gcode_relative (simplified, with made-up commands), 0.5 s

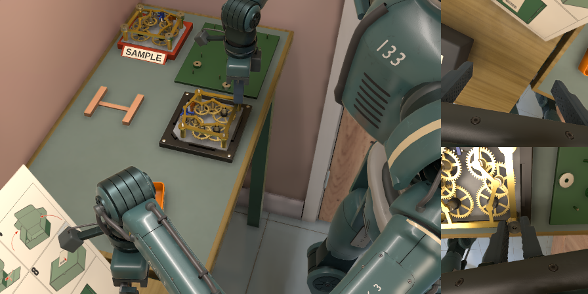R 304 -308 64, -1 1 -100, -7 -100 -1, 18. L 456 205 137, 0 0 -100, 0 -100 0, 110. Base. Camera 331 665 940, 1 -68 -73, -100 -3 1

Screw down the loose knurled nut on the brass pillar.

T1 G91 G1 X0.0 Y0.2 Z-0.1 A-1.4 B-0.5 C-60.3 S0.0
